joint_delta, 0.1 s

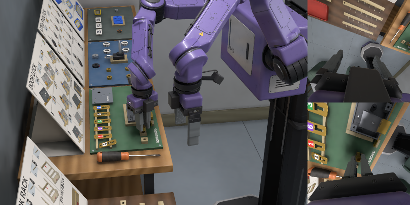R joints 95 11 74 87 -58 -89 -10, 478 27 38, 0 0 -100, -94 -35 0, 16. L joints 158 -15 -34 107 49 -77 -19, 447 381 243, 0 0 -100, 0 -100 0, 94. Torso joints 748. Base. Camera 818 1435 993, -22 -83 -51, -96 27 -1

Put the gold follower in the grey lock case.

R535582496573517490537484 L502498501501500499502500 B500500500
